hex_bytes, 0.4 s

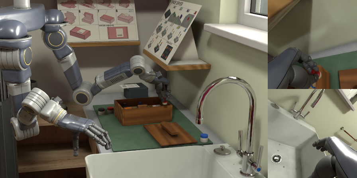R -132 566 1311, 34 94 -6, 93 -34 -14, 96, tips 15 -12 123, 21 106 124, 4 106 125, -13 107 122, -28 104 102. L 147 585 1947, 16 98 14, -74 21 -64, 3, tips 15 -37 124, 24 -54 125, 6 -56 125, -9 -41 58, -21 -41 52. Base. Camera 1557, 0 27 96, 100 -1 0

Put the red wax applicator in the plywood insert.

8008008008008008000008008008008008008008008008008008008008008008003A7729786800800800FFF8008008007F98167FE8008008007F47F77FA800800800800800800
